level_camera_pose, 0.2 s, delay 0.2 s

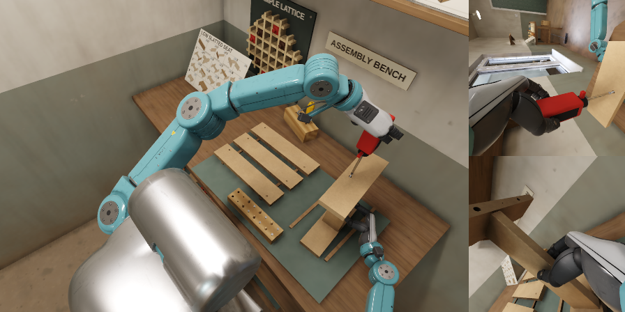R 356 795 449, -71 0 70, 70 0 71, 12, tips 12 31 124, 20 58 125, 7 58 125. L 336 454 464, 56 68 47, -64 -1 77, 35, tips 15 -21 124, 23 -72 126, 6 -72 125. Base. Camera 959, 0 77 64, 100 0 0
R589699362429500570570500571012t500500500i500500500m500500500 L584613366556568547436499577035t500500500i500500500m500500500 B500500500

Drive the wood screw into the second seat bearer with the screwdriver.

R589699362429500570570500571000t503535485i499481492m498484492 L585616366555569547437498578020t505464487i499520494m500519493
